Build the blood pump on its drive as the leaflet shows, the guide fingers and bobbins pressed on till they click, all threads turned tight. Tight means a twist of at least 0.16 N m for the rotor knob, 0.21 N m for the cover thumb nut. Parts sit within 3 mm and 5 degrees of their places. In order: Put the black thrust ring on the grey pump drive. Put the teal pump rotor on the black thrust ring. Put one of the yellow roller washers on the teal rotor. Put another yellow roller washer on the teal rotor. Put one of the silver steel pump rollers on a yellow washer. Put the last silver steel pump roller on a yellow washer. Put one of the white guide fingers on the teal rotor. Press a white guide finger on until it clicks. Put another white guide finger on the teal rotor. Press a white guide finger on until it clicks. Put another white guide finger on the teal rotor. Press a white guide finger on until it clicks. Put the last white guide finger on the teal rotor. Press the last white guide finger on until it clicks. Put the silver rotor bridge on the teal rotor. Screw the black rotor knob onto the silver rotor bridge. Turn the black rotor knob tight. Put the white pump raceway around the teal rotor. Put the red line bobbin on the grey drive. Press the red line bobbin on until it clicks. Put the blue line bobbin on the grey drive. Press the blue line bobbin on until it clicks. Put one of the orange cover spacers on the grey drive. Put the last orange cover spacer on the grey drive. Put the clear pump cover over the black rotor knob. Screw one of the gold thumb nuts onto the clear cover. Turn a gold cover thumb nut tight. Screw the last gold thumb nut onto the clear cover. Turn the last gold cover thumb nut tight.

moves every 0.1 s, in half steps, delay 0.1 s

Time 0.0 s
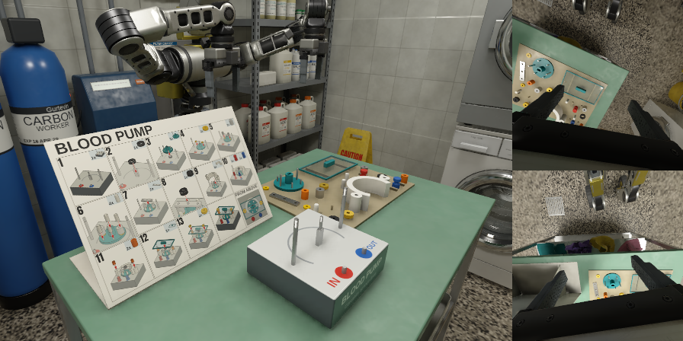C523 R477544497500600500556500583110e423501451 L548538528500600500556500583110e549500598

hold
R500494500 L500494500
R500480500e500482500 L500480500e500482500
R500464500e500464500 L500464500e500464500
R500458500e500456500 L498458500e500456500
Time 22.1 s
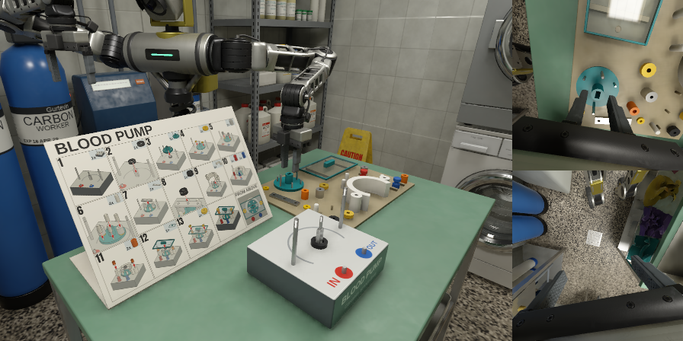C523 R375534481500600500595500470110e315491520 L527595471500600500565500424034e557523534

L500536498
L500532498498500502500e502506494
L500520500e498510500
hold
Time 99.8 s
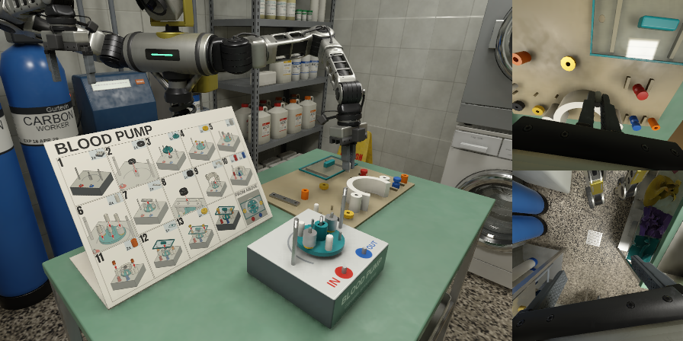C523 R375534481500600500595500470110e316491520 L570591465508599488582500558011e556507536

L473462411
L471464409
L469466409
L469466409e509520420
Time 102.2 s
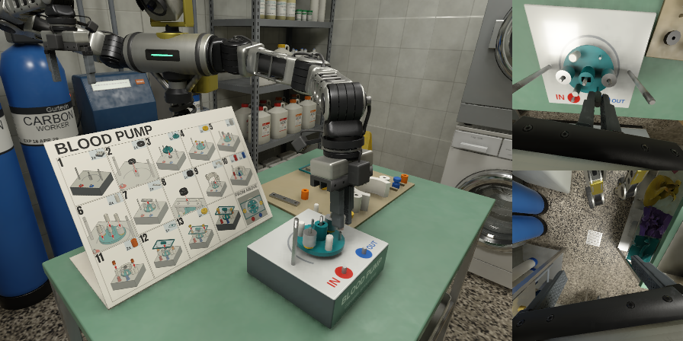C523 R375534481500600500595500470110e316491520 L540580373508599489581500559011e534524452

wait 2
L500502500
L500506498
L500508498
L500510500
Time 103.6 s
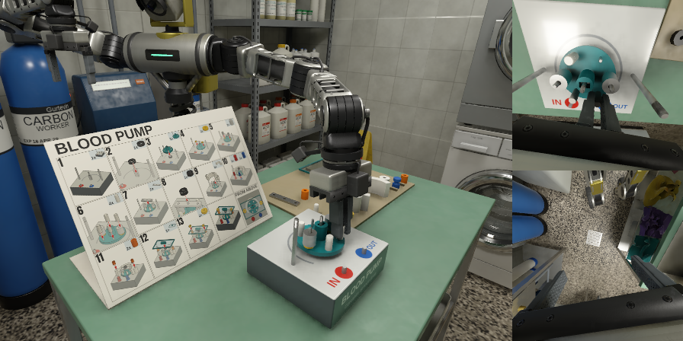C523 R375534481500600500595500470110e316491520 L540586373508599489581500559011e533526451

hold
hold
hold
L500500500500500498510
L500500500500500498507
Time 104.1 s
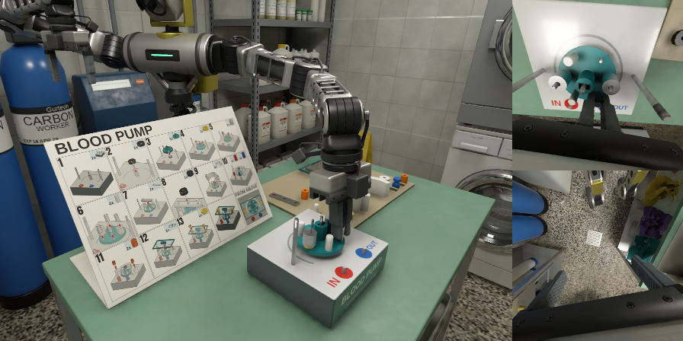C523 R375534481500600500595500470110e316491520 L540586373508599489581500559011e533527451

hold
hold
L500494500
L502480500
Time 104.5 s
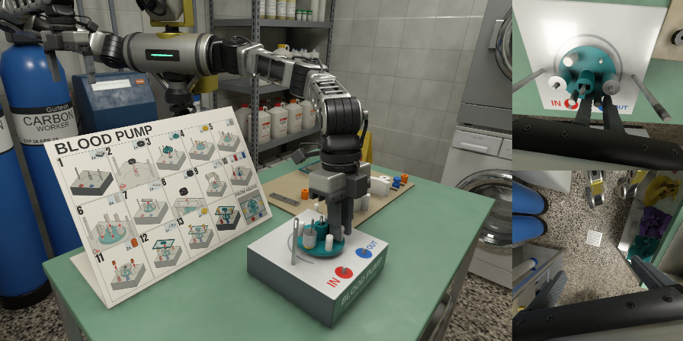C523 R375534481500600500595500470110e316491520 L540586373509599489581499559018e533527451

L502470498
L500470498
L502478496
L504490494
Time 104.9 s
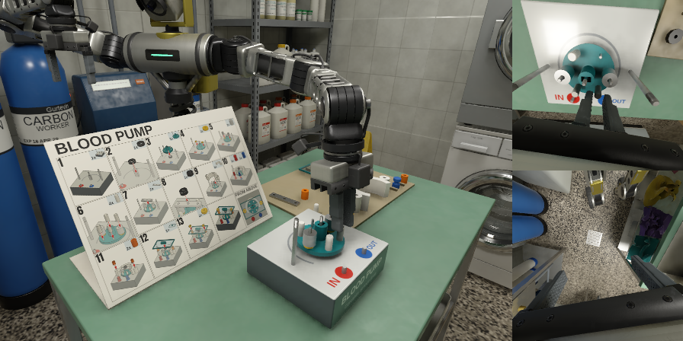C523 R375534481500600500595500470110e316491520 L540581373509599489581500559018e534525451

L504500494
L502502498
hold
L500500500500500500482
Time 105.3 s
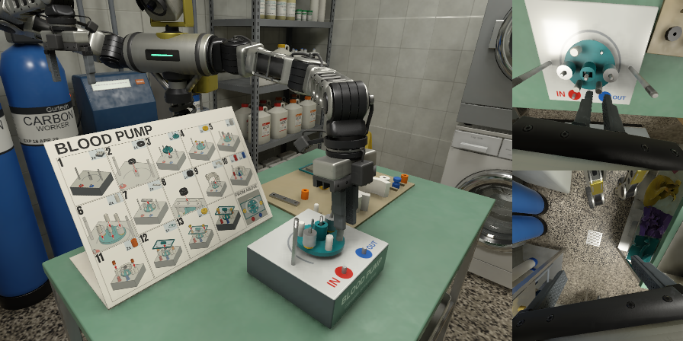C523 R375534481500600500595500470110e316491520 L541580372509599489581499559018e532524450

hold
hold
hold
hold
L500508500
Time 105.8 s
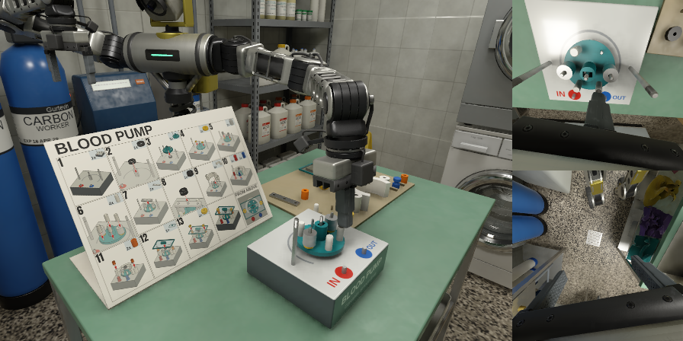C523 R375534481500600500595500470110e316491520 L541580372509599489581499559000e532524450

L500516500
L500524500
L500530500
L500542502
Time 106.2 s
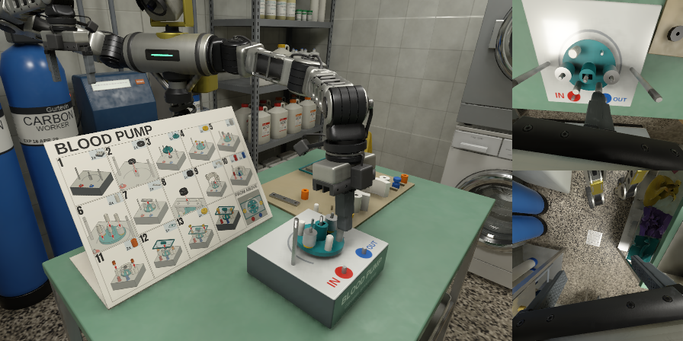C523 R375534481500600500595500470110e316491520 L541581372509599488581500559000e532525450

L500552500
L500554500
hold
hold
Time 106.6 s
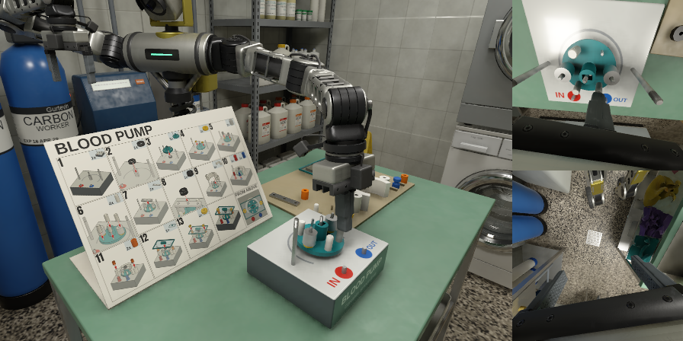C523 R374534482500600499595500470110e316491520 L541582372509599486581501559000e532526450

L500554502
hold
hold
L500532500
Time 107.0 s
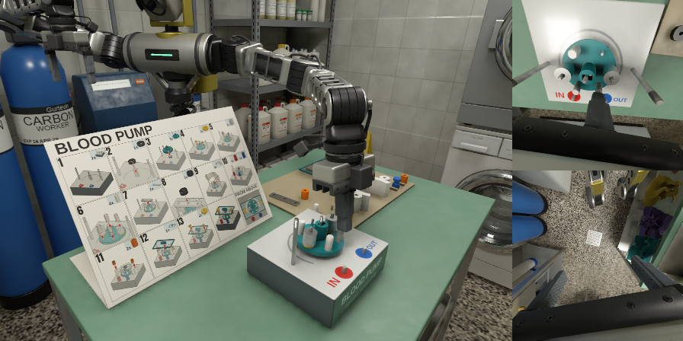C523 R374534482500600499595500470110e316491520 L541582372509599486581501559000e532526450

L500508500
L500488500
L498470500
L498462502e506476504
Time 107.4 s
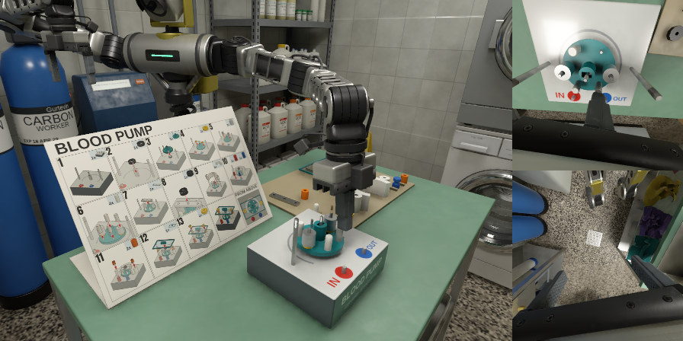C523 R375534480500600500595500470110e316491520 L541580372509599489581499559000e532525450

L498468504500500500522e508478508
L491476518500500502500e525490519
L477482539502500502500
L470498563504500504500
